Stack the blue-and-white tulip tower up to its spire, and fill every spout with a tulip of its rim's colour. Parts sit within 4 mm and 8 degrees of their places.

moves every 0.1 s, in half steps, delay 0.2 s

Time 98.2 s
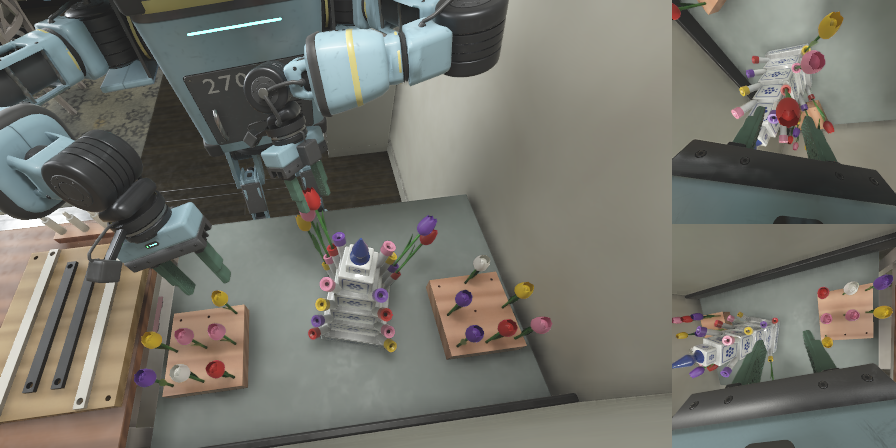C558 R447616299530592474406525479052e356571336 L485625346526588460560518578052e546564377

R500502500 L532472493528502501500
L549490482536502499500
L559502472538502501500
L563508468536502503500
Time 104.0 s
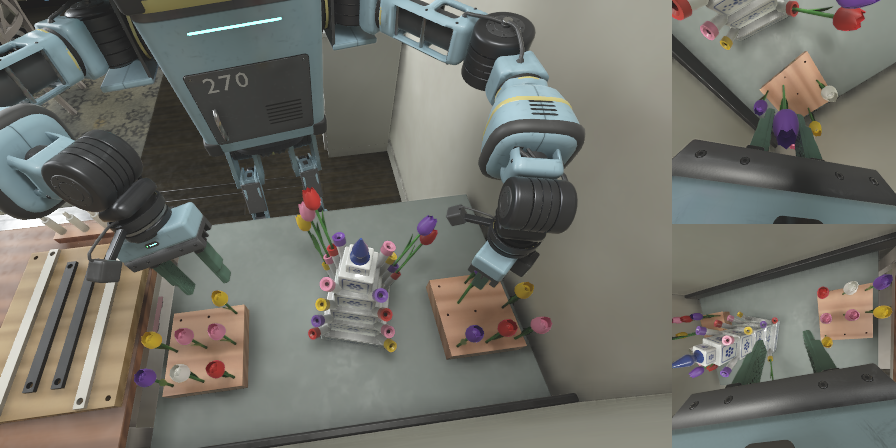C558 R447616299530592474405525480052e356571336 L560637311504600494569501572027e567580391

L449406522494502496500e509450516
L439414526494500494500e503456514
L431422531494500494500e502462512
L425424533494502496500e498462508
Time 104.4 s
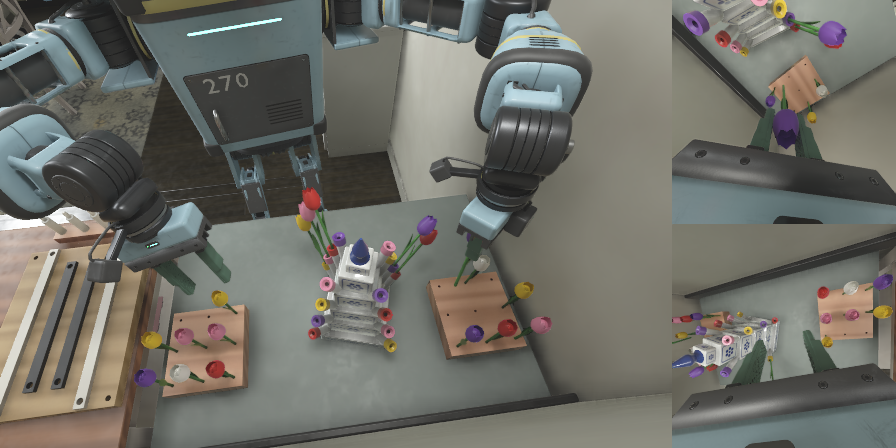C558 R447616299530592474405525480052e356571336 L550617316508599489570502572027e570570395

L421436535494502496500e494466502
L419438537494500496500e488464498
L416438539494500496500e482460495
L417440537494502496500
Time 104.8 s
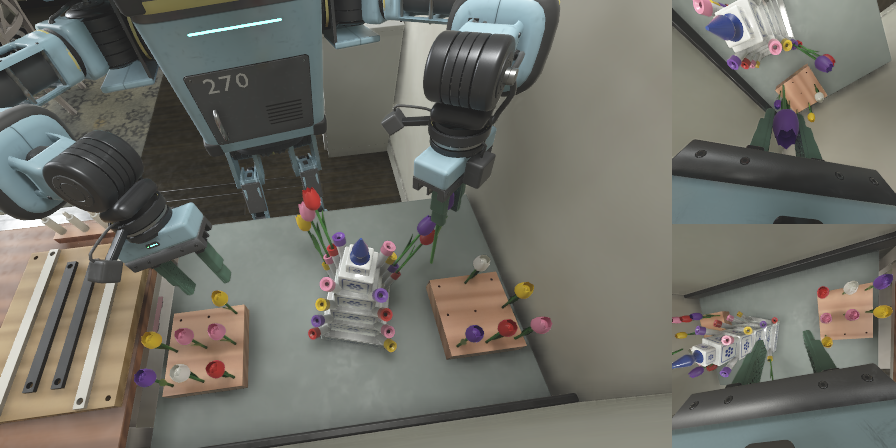C558 R447616299530592474405525480052e356571336 L533602324512598484570503571027e569562396

L415442537494502496500
L416444539494502496500
L412446539494500496500
L412456539494500496500e456444488
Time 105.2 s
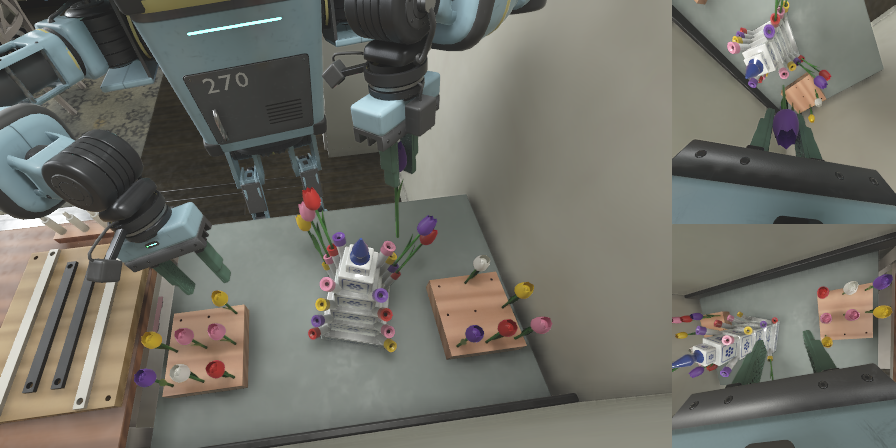C558 R447616299530592474405525480052e356571336 L515590332515597479571504570027e563553394

L410478539494502494500e454442492
L414504539492502494500e454460486
L427534531494502496500e463486479
L443560522496500498500e471506473
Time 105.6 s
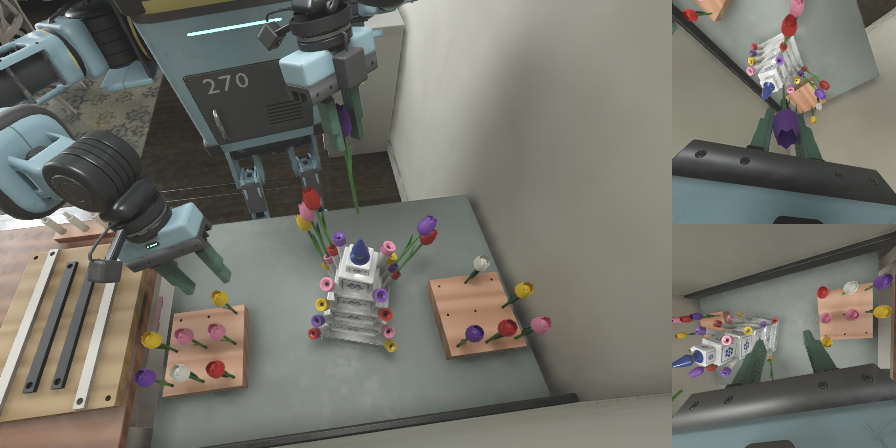C558 R447616299530592474405525479052e356571337 L496584340520594474572504569027e553543391

L468564509496500498500
L486554499
L496536496
L500520496
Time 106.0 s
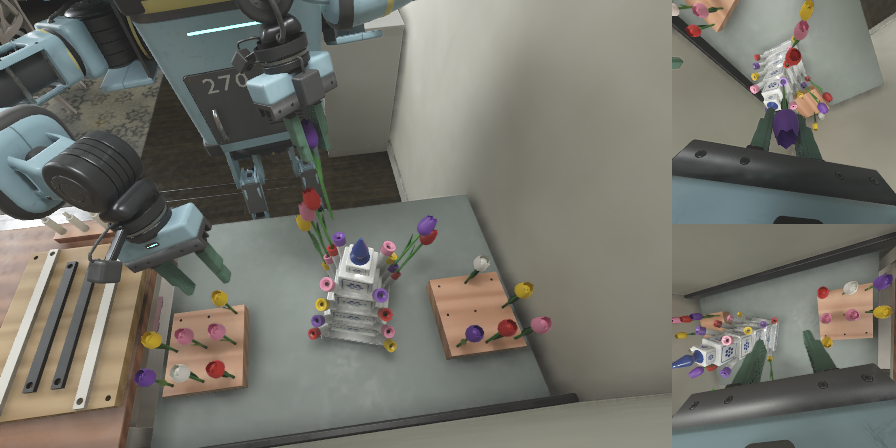C558 R447616299530592474405525480052e356571336 L488597343522593471572505569027e549545386

hold
hold
hold
R500500500 L502504498498500500500
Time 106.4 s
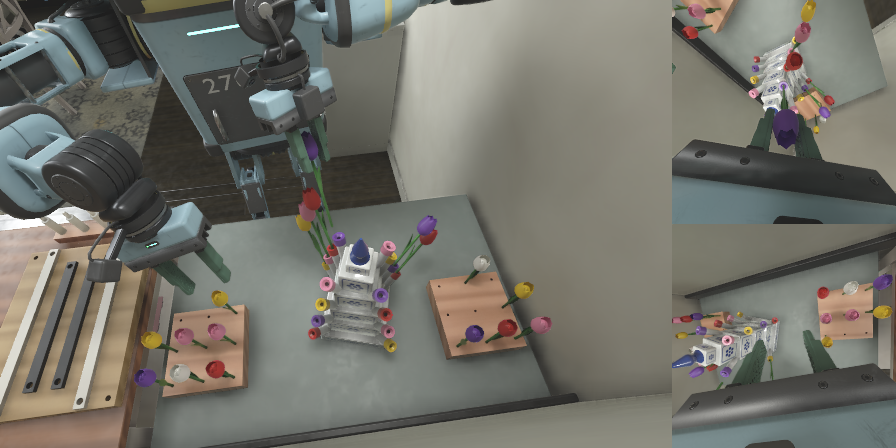C558 R447616299530592474405525480052e356571336 L488599343521593471572505569027e549547385

L506508496
L508516496498500498500
L508522494498500498500
L506526492
L506528490498500500500
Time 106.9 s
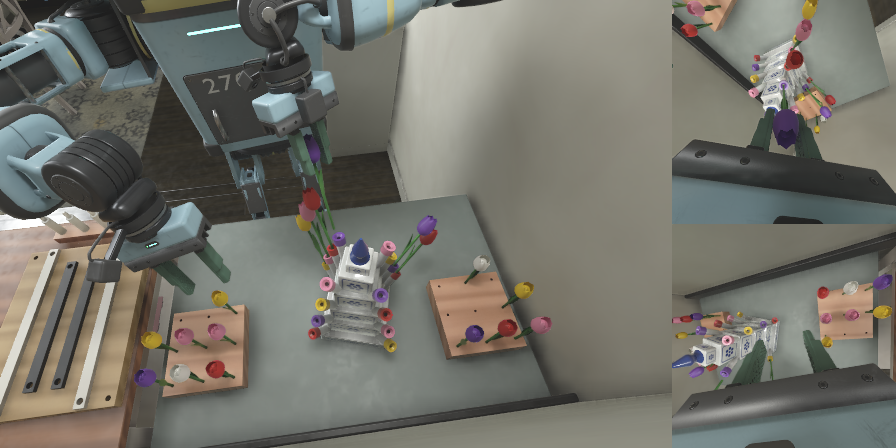C558 R447616299530592474405525480052e356571336 L489602342522593470572505569027e550548385

L506534488
L507538486
L505538484
L503534486
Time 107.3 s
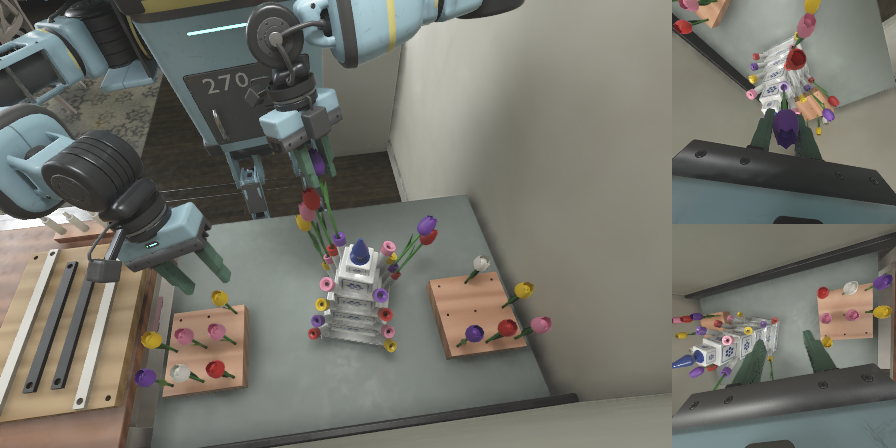C558 R447616299530592474405525480052e356571336 L491608340522592469572506569027e551552384

L500526490e496508494
L502516494
hold
hold
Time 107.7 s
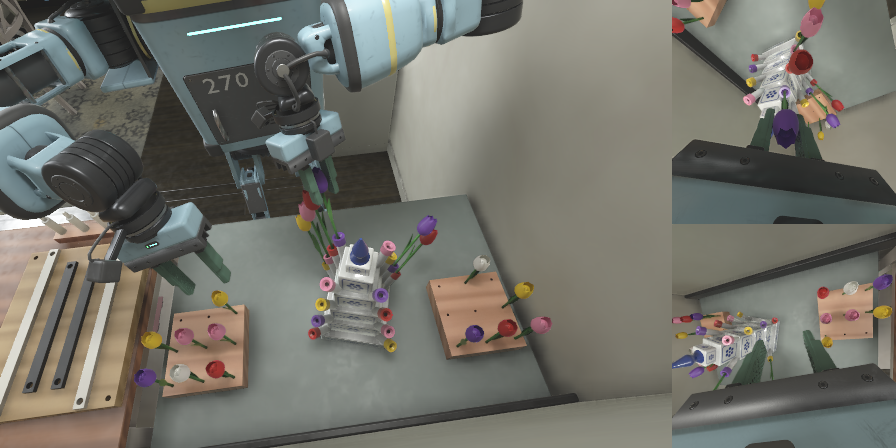C558 R447616299530592474405525480052e357571336 L491615337522592469572506569027e551555382

hold
hold
L500500500500500500525
hold
hold
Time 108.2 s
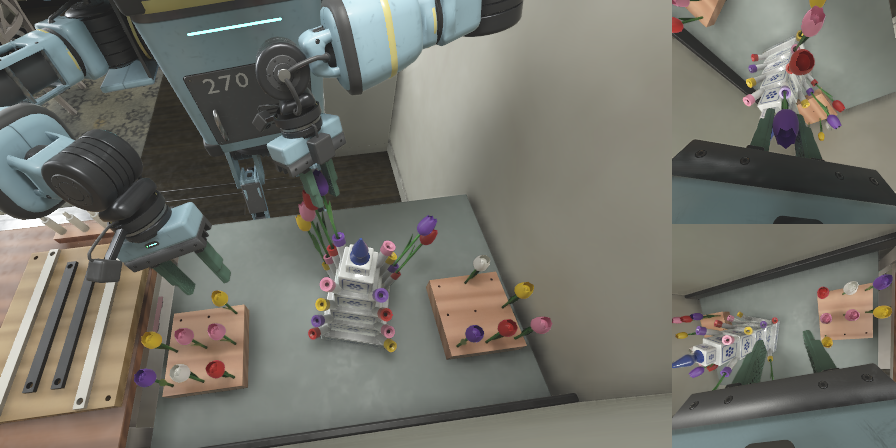C558 R447616299530592474405525480052e356571336 L492615337522592469572506569028e551555382

hold
hold
hold
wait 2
L498494502
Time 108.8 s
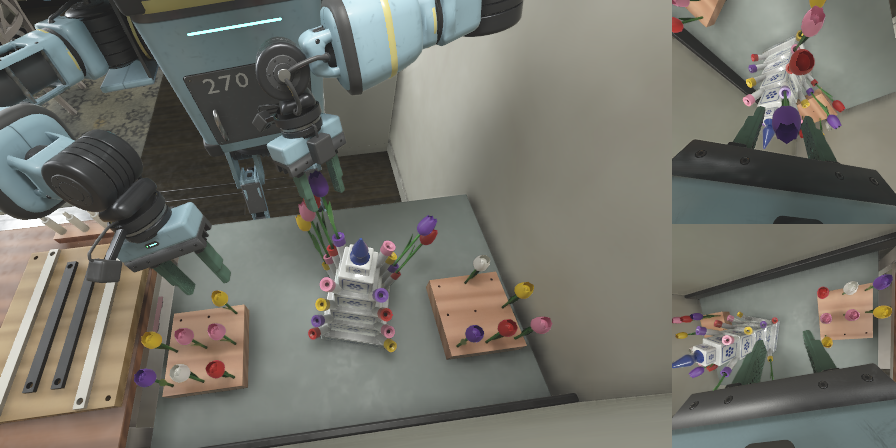C558 R447616299530592474405525480052e356571336 L492615337522592469572506569052e551555382

L496482506
L492464512
L489444520
L501436518
L524438509
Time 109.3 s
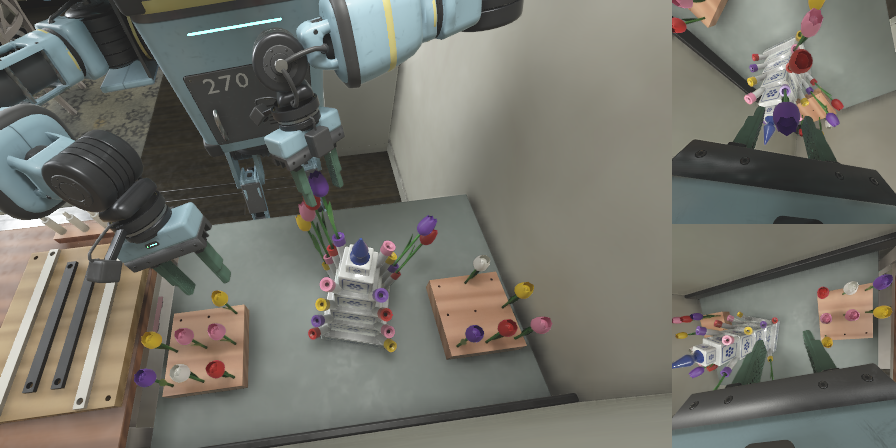C558 R447616299530592474405525480052e356571336 L490610339522592469572506569052e550551384

L552452496502500500500
L577468485e548498542
L577482481e547504540
L559490484e533504529
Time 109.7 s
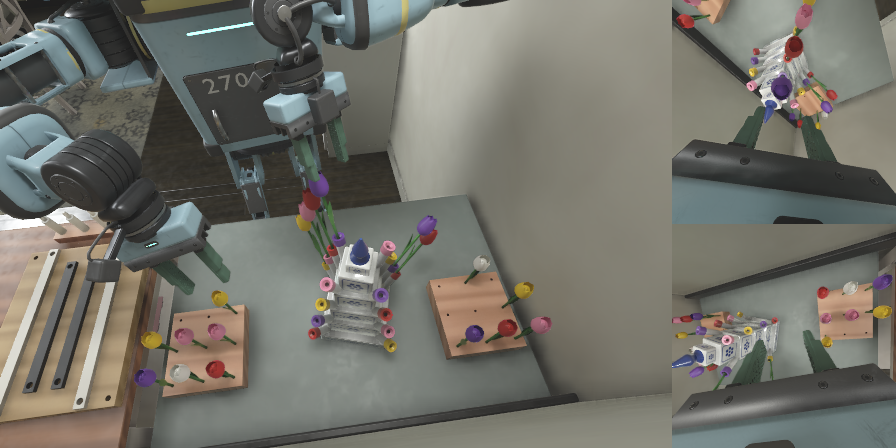C558 R447616299530592474405525480052e356571336 L497598340522593469572505569052e557548391

L534496489
hold
hold
hold
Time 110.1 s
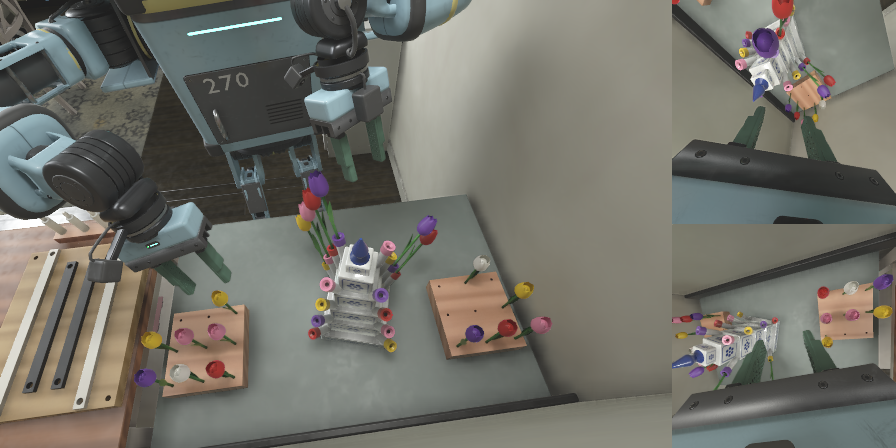C558 R447616299530592474405525480052e356571336 L508596336522593470572506569052e562549395

hold
B502501495
B508504481
B515507464
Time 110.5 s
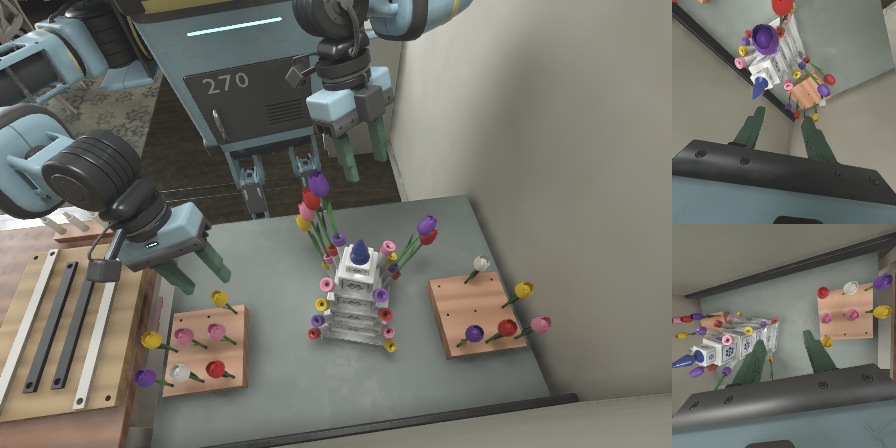C558 R446616299530592474405525480052e356571337 L508596336522593469573505569052e562549394

B520509454
B519508457
B513505470
hold
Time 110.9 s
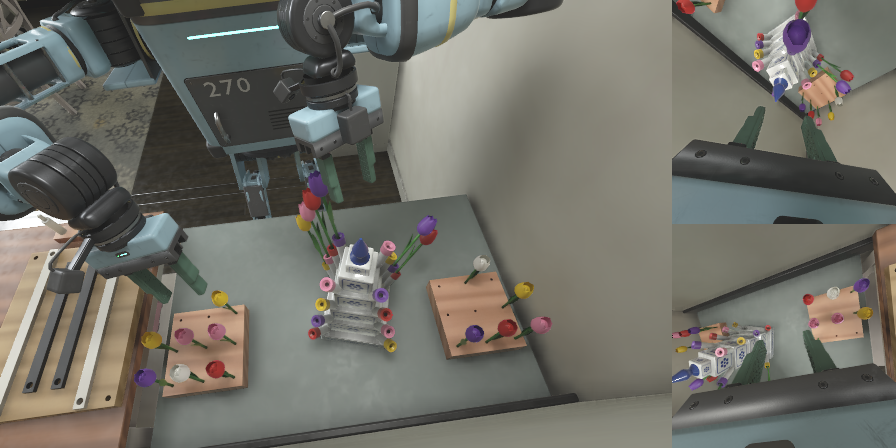C558 R436616293527592470404525491052e350571341 L501596322518593467580505560052e561549374

hold
hold
hold
hold
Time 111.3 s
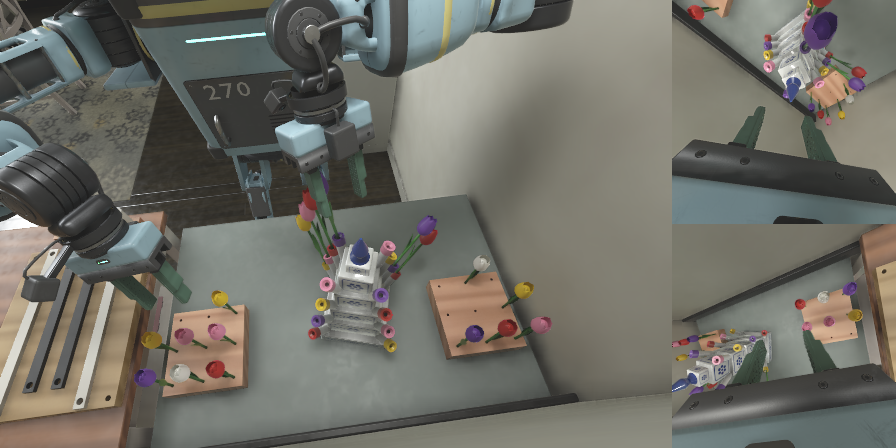C558 R433616293526592470404526493052e349571342 L499596321518593466581505558052e560549371

hold
hold
hold
hold
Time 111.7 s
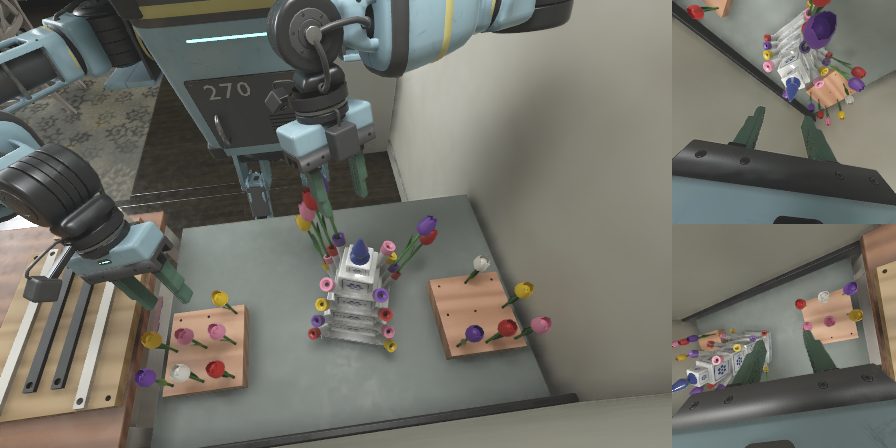C558 R433616293526592470404525493052e349571342 L499596321518593467581505558052e560549371

hold
R500508498e500512496 L500506498e501514494
R500526500502500500500e499548486 L500524496502500500500e505554473
R500548500504500502500e497588474 L502546496504500500500e509598453
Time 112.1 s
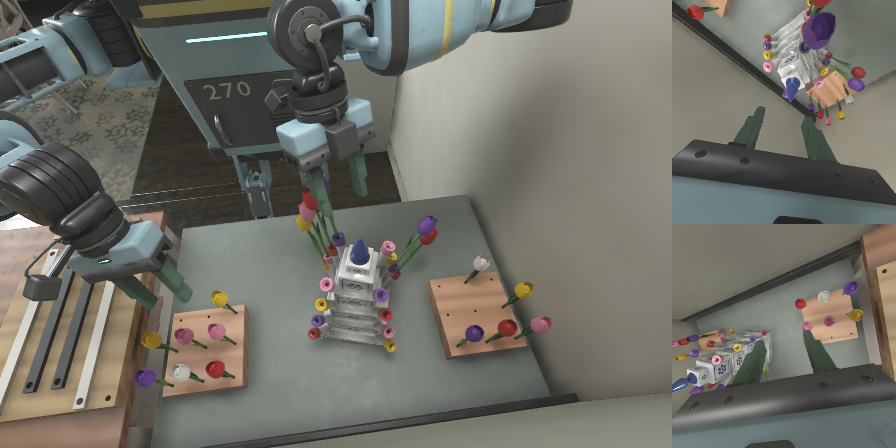C558 R433616293526592470404525493052e349572342 L499596321517593467581506558052e560550370

R502560498504500502500e499608470 L502560496504500500500e508620447
R502552498e497604476 L502554498e505614453
R500536500498500498500e498586482 L500540502e500594462
R498532502e500578484 L498534504498500500500e497584468
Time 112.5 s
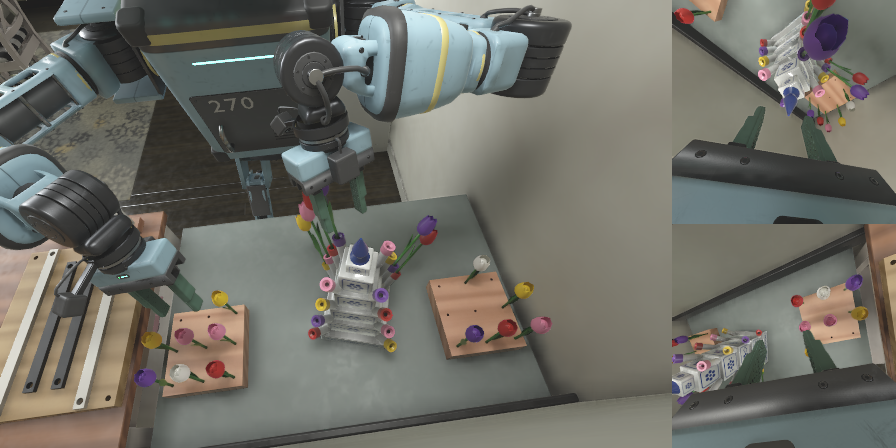C558 R433629292526593472403525494052e349592337 L499608320517594469581504558052e562573360

R500526500496500500500e504574483 L498528504e493574471
R502518500e508572483 L500520502498500498500e494556477
R502500500498500500500e511552487 L500502502496500498500e497522488
Re505524493
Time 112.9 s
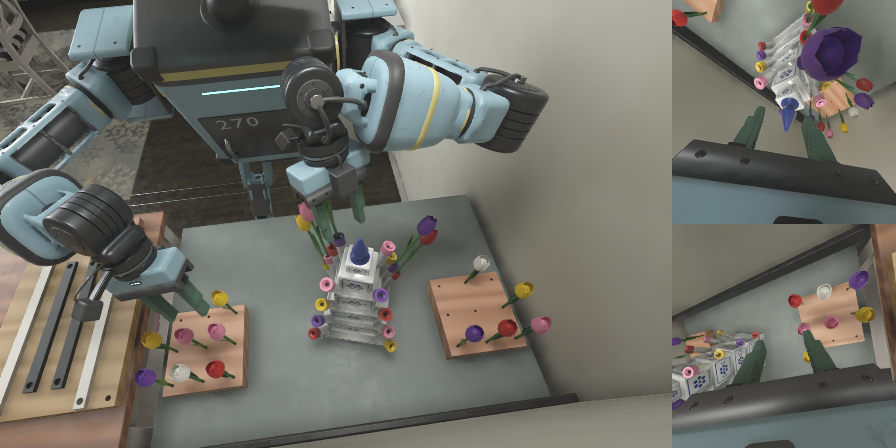C558 R433635292526592471403525493052e349609333 L499615320517593468582505558052e561589354

hold
R500504500500500500500
hold
E501500
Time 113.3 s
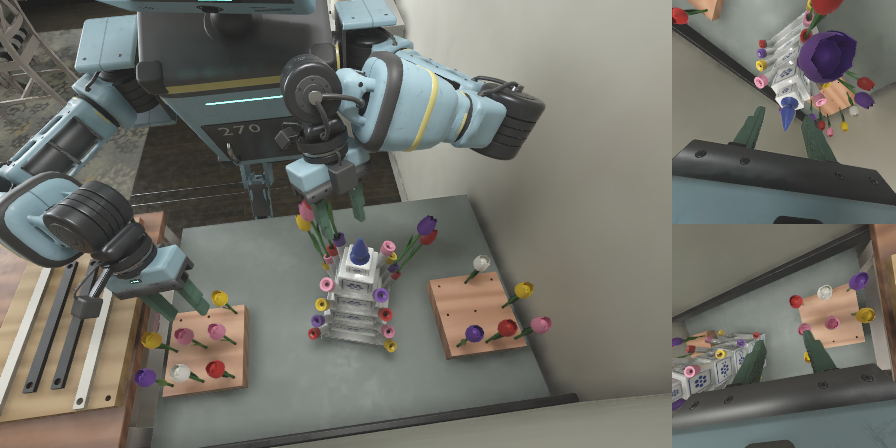C558 R433633293526592470404525493052e351612332 L499613321518592466582506558052e561589354

E516498
E545494
E580489
E608485
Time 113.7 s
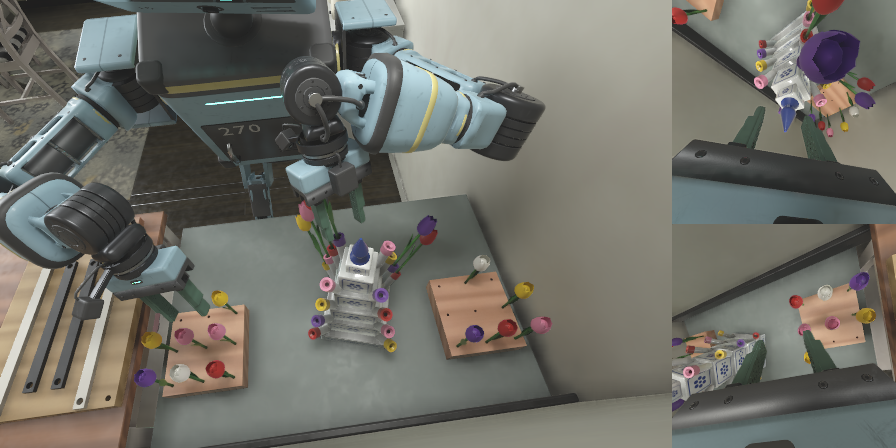C558 R433634293526592470404525493052e350612332 L499614321518593466582505558052e561589354

E621483
E615483
E591487
E555492
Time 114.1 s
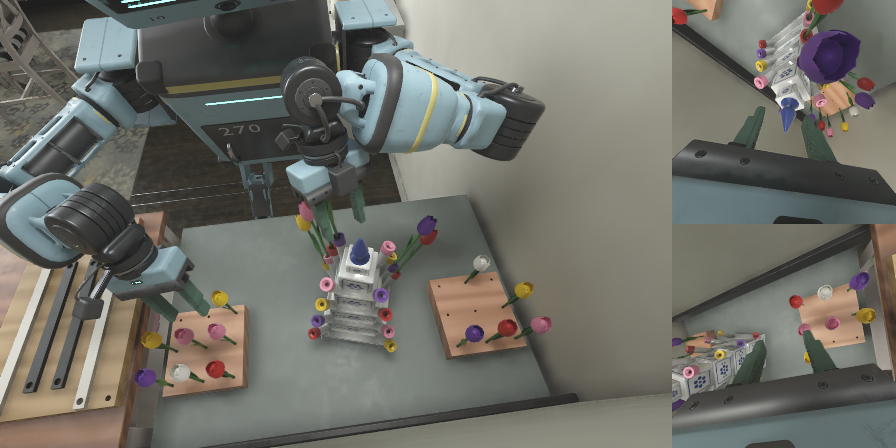C558 R433634293526592470404525493052e350612332 L499614321518593466582505558052e561589354

hold
hold
hold
hold
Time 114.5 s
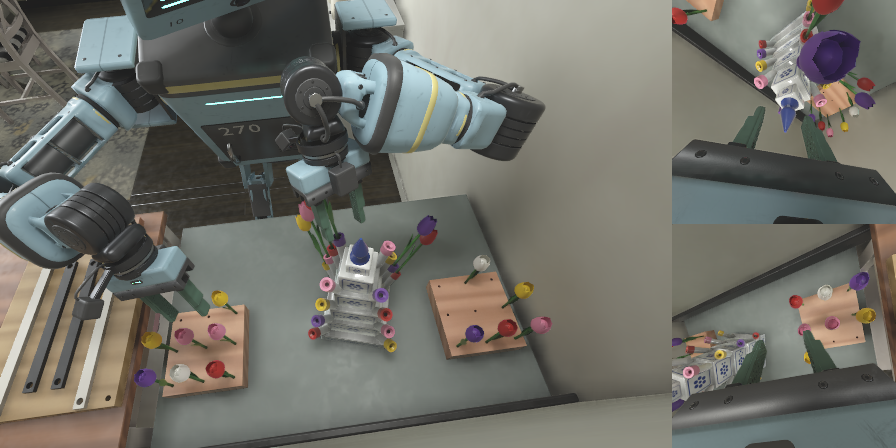C558 R433634293526592470404525493052e350612332 L499614321518593466582505558052e561589354

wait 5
L508506496502494501500
L517514490504488501500e513494509
L530528482507480500500e518486516
L542536476509472501500e522480521
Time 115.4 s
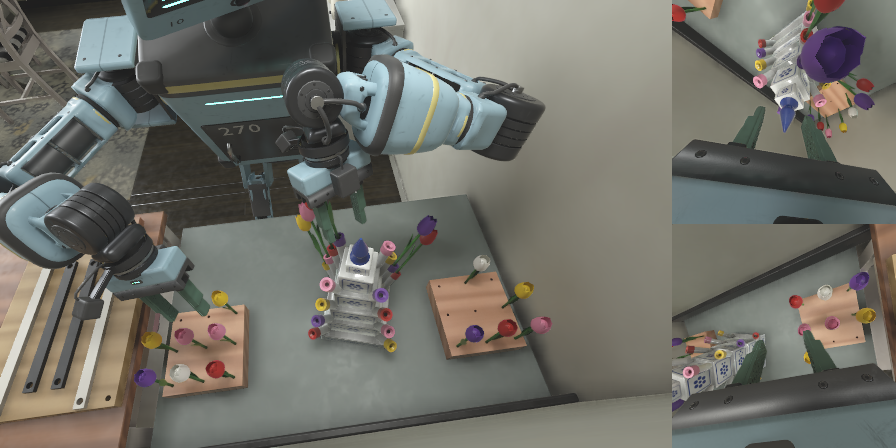C558 R433634293526592470404525493052e350612332 L501615320519593469579505561052e562589355

L549540473512466501500e519476521
L553542474512464501500e516478519
L555542475510464503500e516480519
L558548477510464503500e516488516
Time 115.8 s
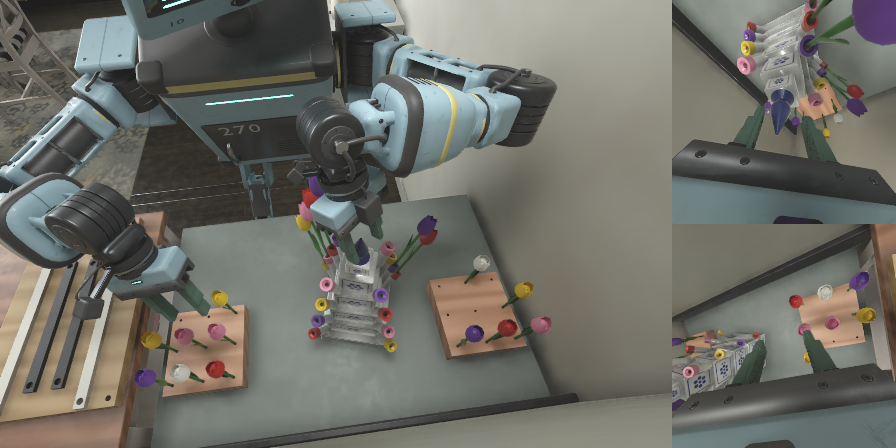C558 R433633293526592470404526493052e350611332 L510623314524595481563500578052e566584359

R500496500 L561540477507464500500e510498510
L564544479508462499500e511516505
L567542482508462499500e516520509
L570540484506464499500
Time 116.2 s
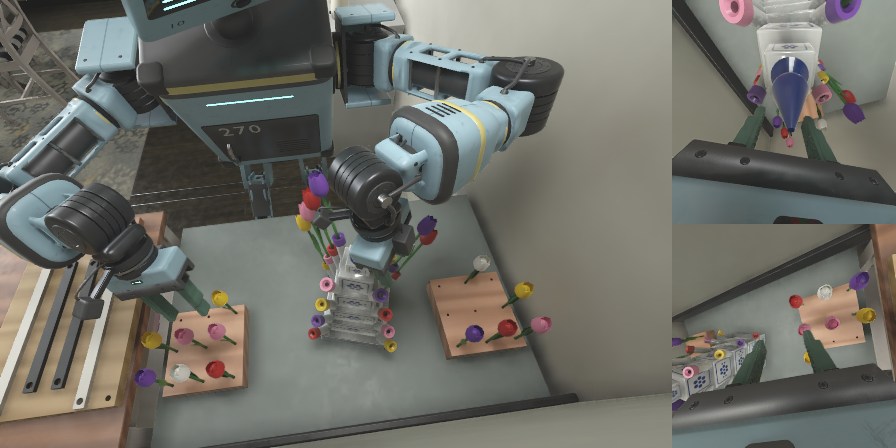C558 R433634293526592470404525493052e350612332 L524633310527596495539494592052e569584361

L574542489504464498500
L579538493503462495500
L584536496502462494500
L587536498500464493500
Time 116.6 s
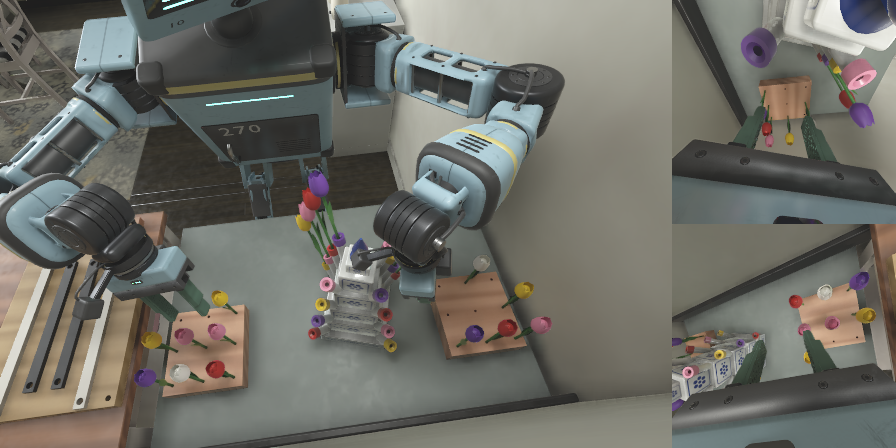C558 R433634293526592470404525493052e350612332 L540642307529596507512489599052e572589364

L591532503500464493500e520514520
L596530507500464490500e521510522
L598526511498464489500e523512526
L600526515498464489500e521512525
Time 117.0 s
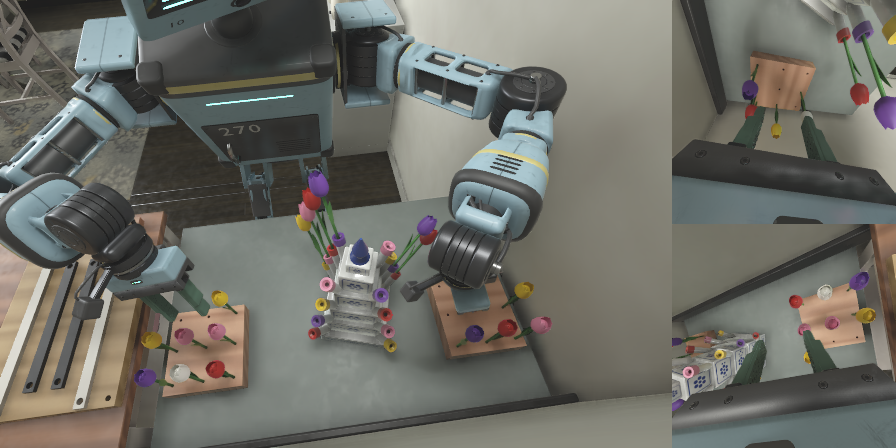C558 R433634293526592470404525493052e350612332 L559649307531594516484489598052e577592368

L604522520497464488500e522508528
L603522522497466488500
L600526522497466488500
L594534520497470488500
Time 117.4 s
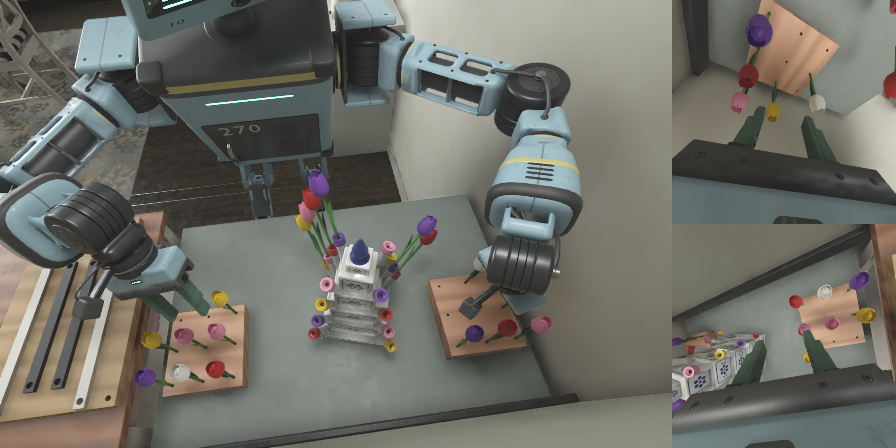C558 R433634293526592470404525493052e350612332 L581654311534591522458494590052e582595374

L574542516497476490500
L552550513497482493500
L530546507498490496500
L513534502
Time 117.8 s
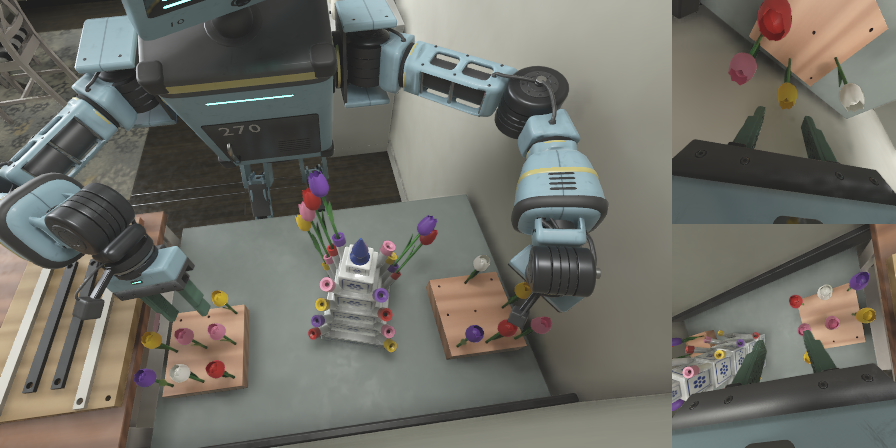C558 R433634293526592470404525493052e350612332 L597663315535589527441499581052e583600376

L503516500
hold
hold
L498504506
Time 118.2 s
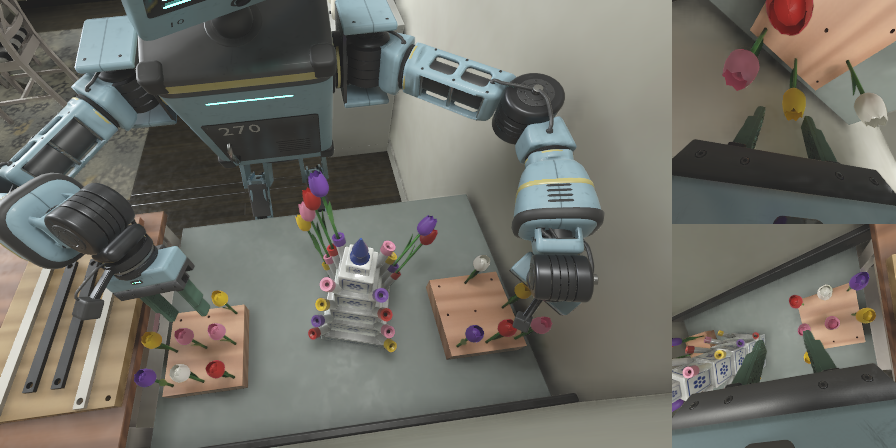C558 R433634293526592470404525493052e350612332 L599667315536589527440500580052e583602376

L497510510500500497500
L500520514e506500509
L497530515e504500508
L499536509e502510504
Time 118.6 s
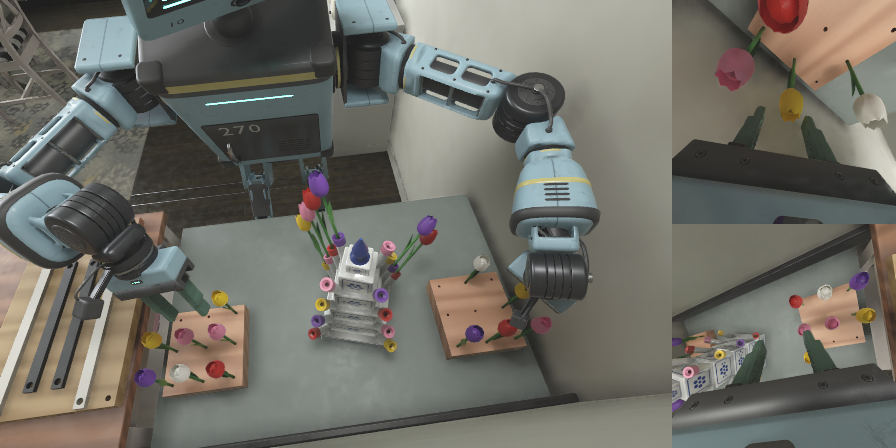C558 R433634293526592470404525493052e350612332 L599670317537589527440500580052e584602377

L499538504e500518497
L500532500e496512495
L500518497e497506498
L500508500
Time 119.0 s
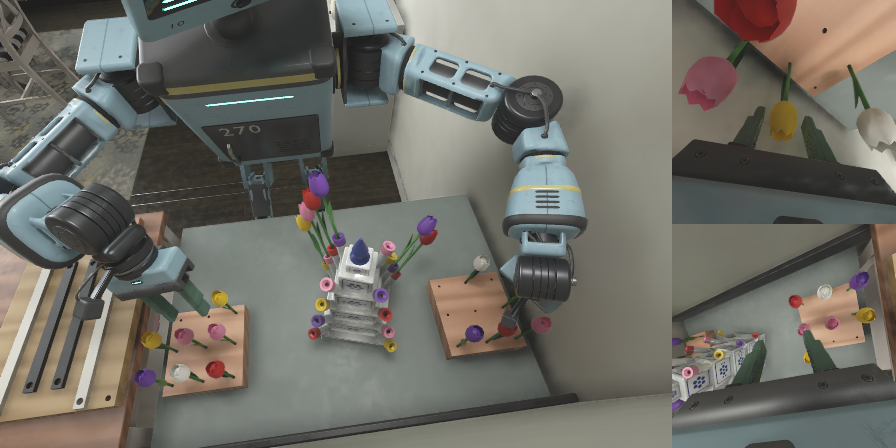C558 R433634293526592470404525493052e350612332 L599677319537589527440500580052e584604377

hold
hold
L500500500500500500474
hold
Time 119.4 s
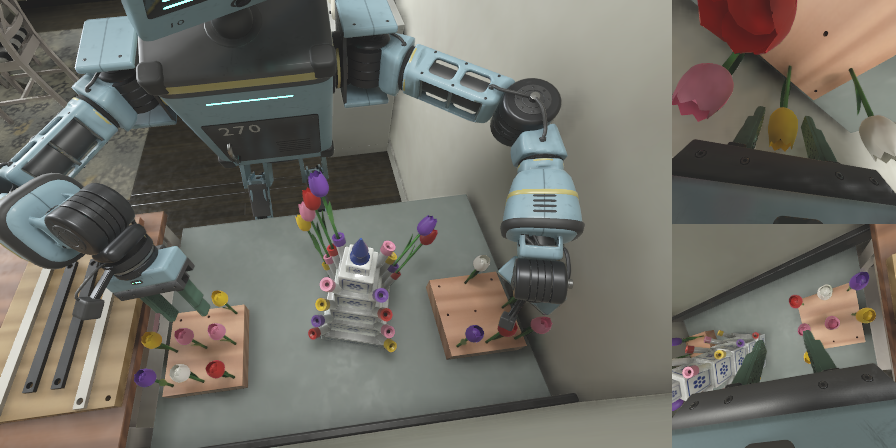C558 R433634293526592470404525493052e350612332 L599678319537589527440500580052e584605377

hold
hold
hold
hold
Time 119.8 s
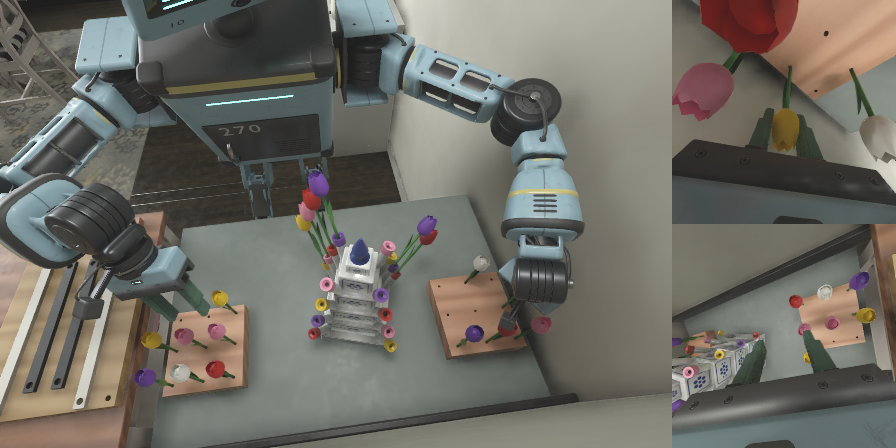C558 R433634293526592470404525493052e350612332 L599678319537589527440500580028e584605377

hold
R501512488503504502500
R503526475508506506500
R507546456516512512500
R507560441521516515500
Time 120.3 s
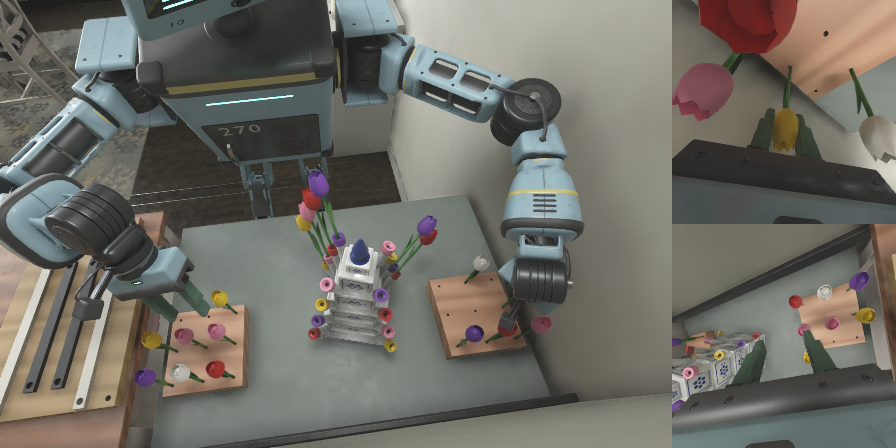C558 R433635291525592471403524495052e352612331 L599678319537589527440501580027e584605377

R508570437524518517500
R507576441526520519500
R505578455524518517500
R502574470521516515500
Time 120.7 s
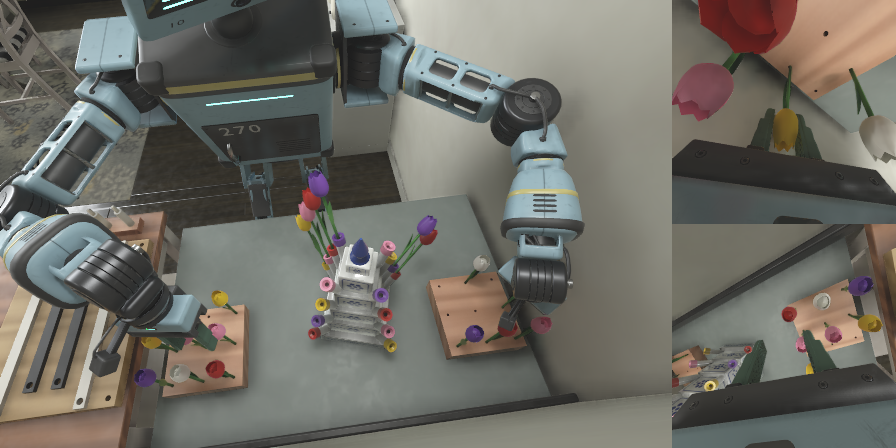C558 R435649279512598485401513510052e367614326 L599678319537589527440500580027e584605377

R500558486515512510500
R499538494507508507500
R498518499504504505500
R500506500502502501500
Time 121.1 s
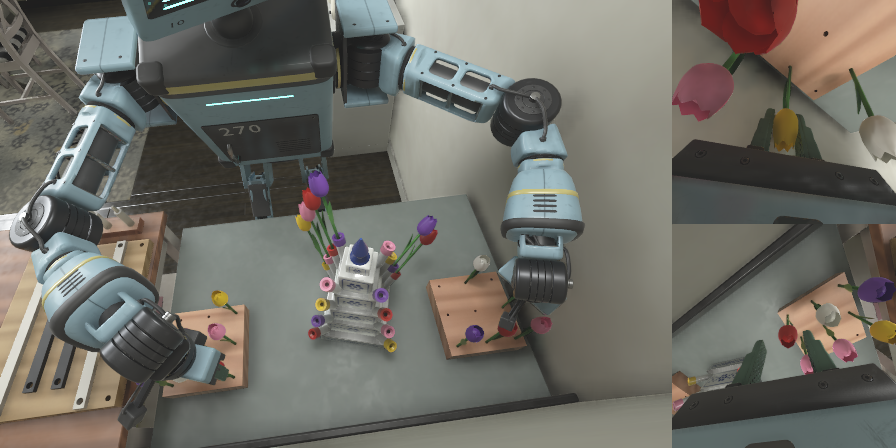C558 R435662273501600499402501521052e377617325 L599678318537589527440500580027e584605377

hold
hold
R499506502
R498514506
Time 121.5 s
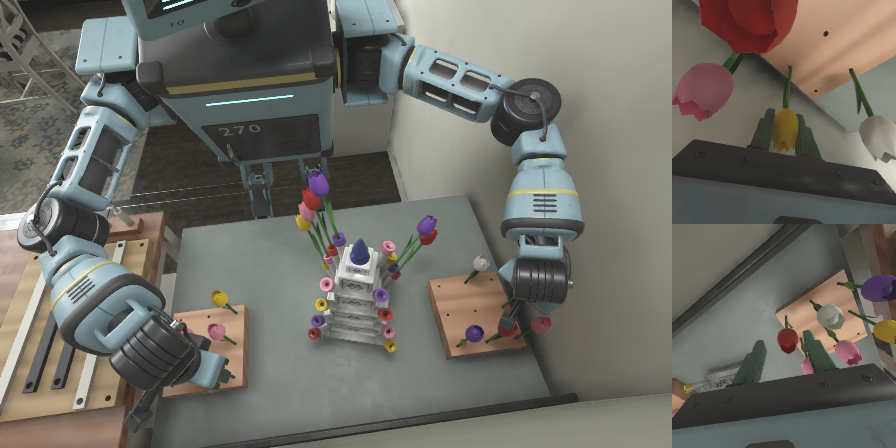C558 R435664273500600500403500523052e378617325 L599678319537589527440501580027e584605377

R499526509
R499534509
R500538507
R499538504
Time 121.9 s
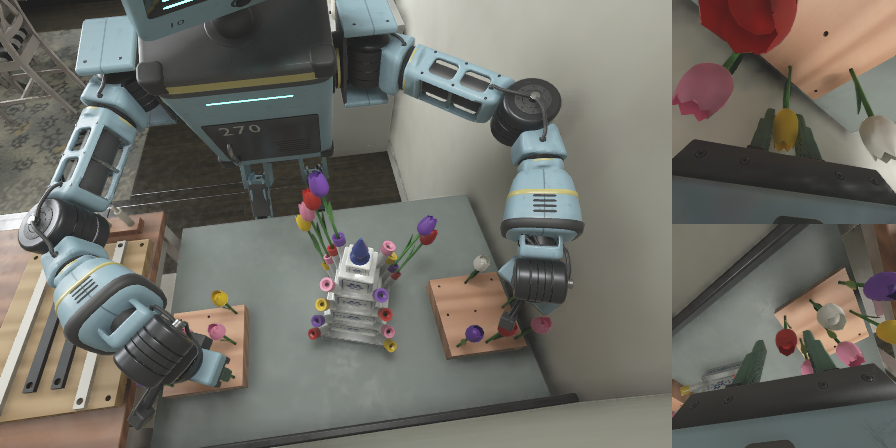C558 R435668275500600500403500523052e377620325 L599678319537589527440501580027e584605377

R502528501
R500518500
hold
R500502500
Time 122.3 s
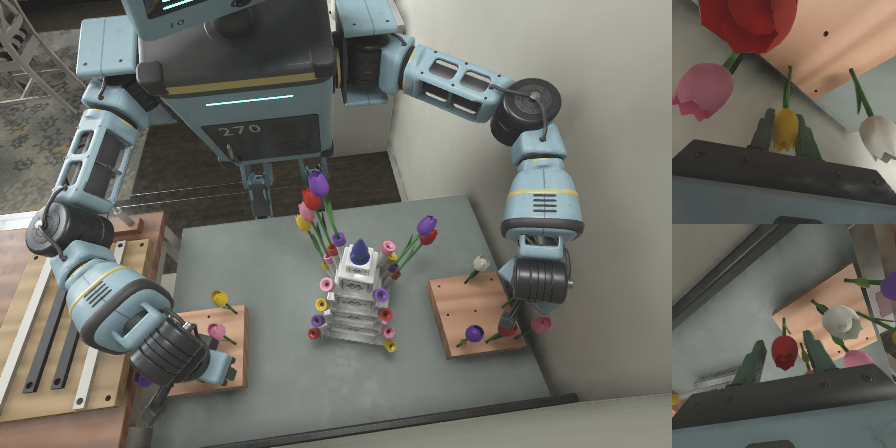C558 R435675275500600500403500523052e377623326 L599678319537589527440501580027e584605377

R500500500498500499474
hold
R500500500
hold
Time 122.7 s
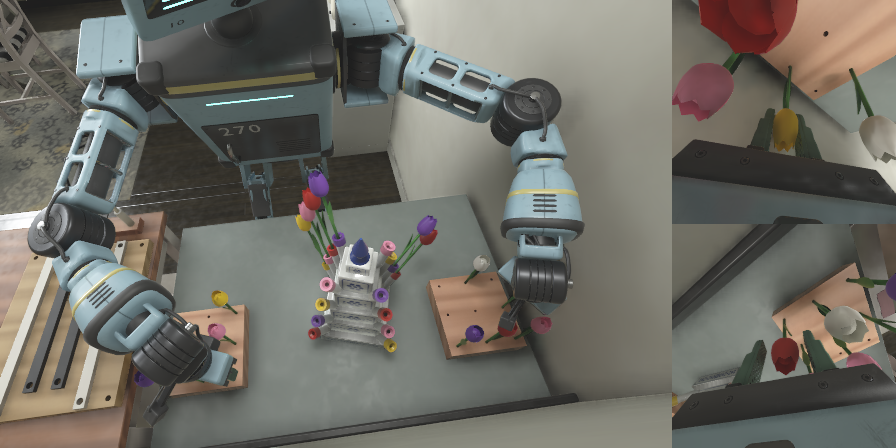C558 R435675275500600499403500523042e376623326 L599678319537589527440501580027e584605377

hold
hold
R500498500500500500497
hold
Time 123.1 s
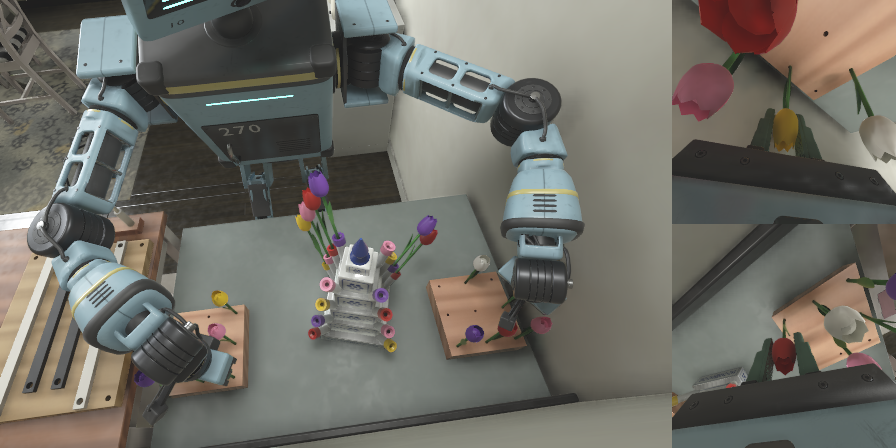C558 R435675275500600499403500523027e376623326 L599678319537589527440501580027e584605377

R500500500500500500496
R500500500500500500490
hold
R500500500500500500503
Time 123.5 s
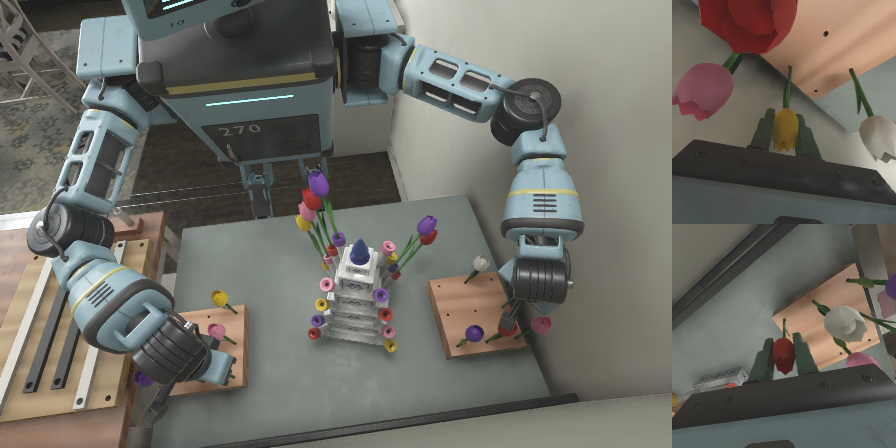C558 R435675275500600499403500523023e376623326 L599678319537589527440501580027e584605377

hold
hold
hold
R500500500500500500497
R500500500500500500508
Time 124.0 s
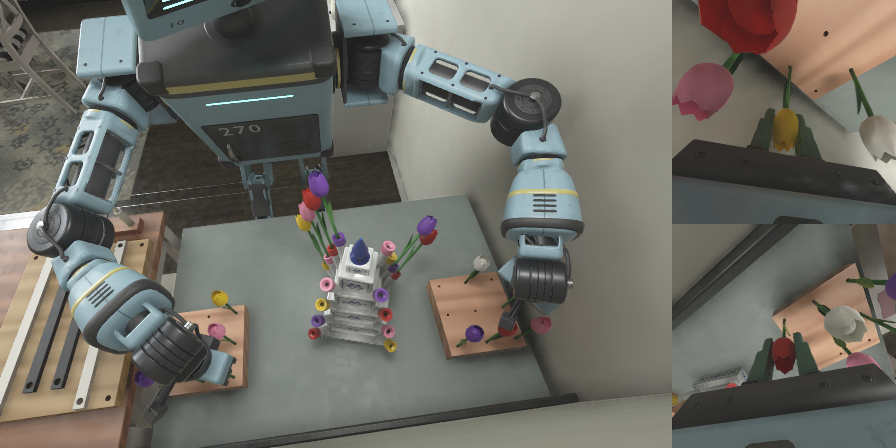C558 R435675275500600499403500523026e376623326 L599678319537589527440501580027e584605377

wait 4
L500488500
R500500500500500500490 L500472500
L500450500
L499434502
R500500500500500500503 L500420500
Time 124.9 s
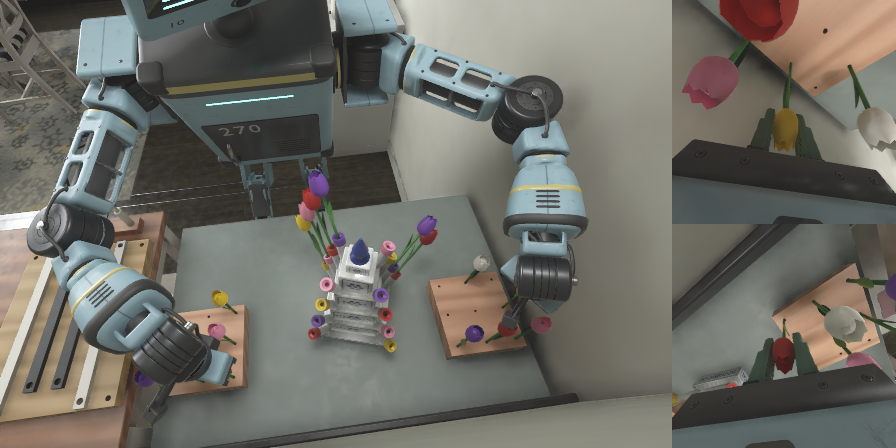C558 R435675275500600499403500523023e376623326 L599672319537589527440500580027e585603378

L500412500
L497402498502502501500e501462506
L493400493500506503500e497458500
L483404478501514506500e490462490
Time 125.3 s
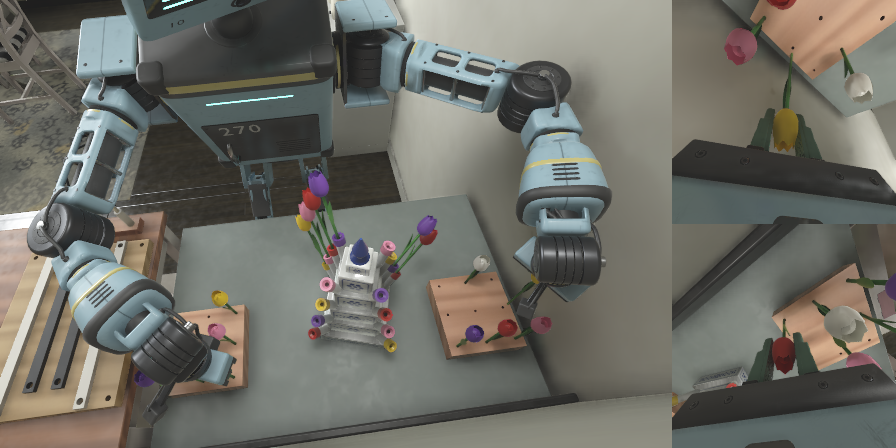C558 R435675275500600499403500523027e376623326 L598654318537589527440500580027e586596380

L476416465503522510500e480462476
L467434457503530512500e476470468
L465446453502534514500
L463456452502534514500
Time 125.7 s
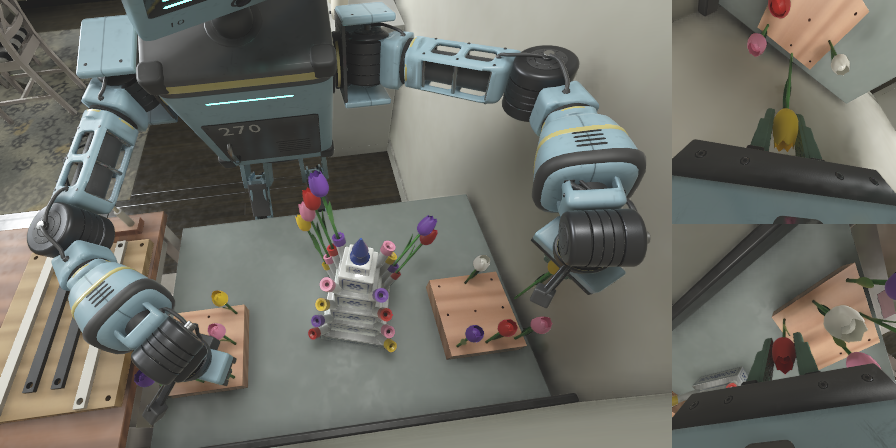C558 R435675275500600499403500523027e376623326 L594635312534591523454496588027e582588376

L462462450504534515500
L459470451502536514500
L459476454502536514500
L458482455502536514500
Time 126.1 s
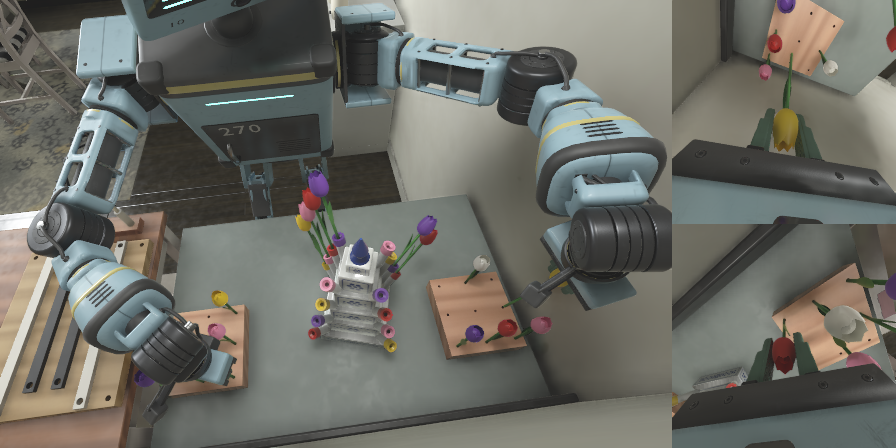C558 R435675275500600499403500523027e376623326 L585627301529594516479490597027e576585369

L458488455502536511500
L457496457501536513500
L457500457501536513500
L457506460501536513500
